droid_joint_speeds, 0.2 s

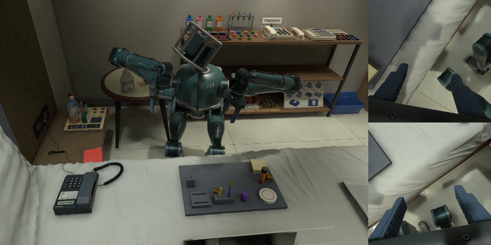R joints 148 42 -113 113 119 -88 -106, 391 -174 816, 27 -5 -96, -19 -98 0, 75. L joints 130 50 -93 113 122 -90 11, 374 152 810, 14 -21 -97, -83 -56 0, 65. Torso joints 14. Base. Camera 1472 16 1547, -81 -6 -59, -10 99 4

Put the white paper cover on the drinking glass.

[0.00, 0.00, 0.00, 0.00, 0.00, 0.00, 0.00, 0.32, 0.00, 0.00, 0.00, 0.00, 0.00, 0.00, 0.00, 0.40, 0.000, 0.008, 0.033, 0.28]
